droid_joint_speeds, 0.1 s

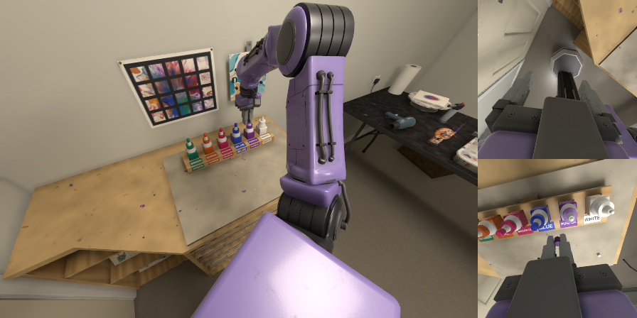R joints 157 23 -33 88 15 -71 6, 439 -556 1060, 0 1 -100, -40 -92 -1, 12. L joints 156 53 63 114 -1 -125 101, 360 201 1229, 0 0 -100, 0 -100 0, 94. Torso joints 765. Base. Head -52 48. Camera 98 -62 1479, 41 -52 -75, -79 -62 0

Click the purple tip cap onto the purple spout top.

[-0.22, 0.17, 0.06, -0.41, 0.06, -0.19, 0.00, 1.00, 0.00, 0.01, 0.00, 0.01, 0.00, 0.00, 0.00, 0.00, 0.000, 0.000, 0.000, 0.00, 0.00, 0.00]
